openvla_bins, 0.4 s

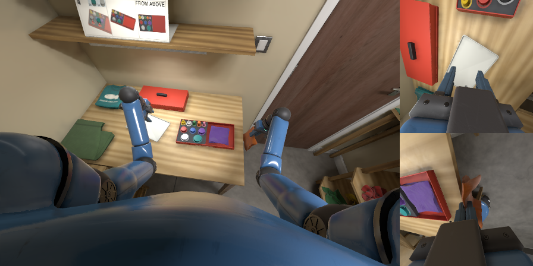R 332 11 840, -31 45 84, 94 27 20, 6. L -294 -101 784, 3 27 96, -13 96 -26, 49. Base. Camera 796, 0 -51 -86

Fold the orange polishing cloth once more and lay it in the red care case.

124 128 131 128 131 126 0 128 128 128 128 128 128 134 128 128 128
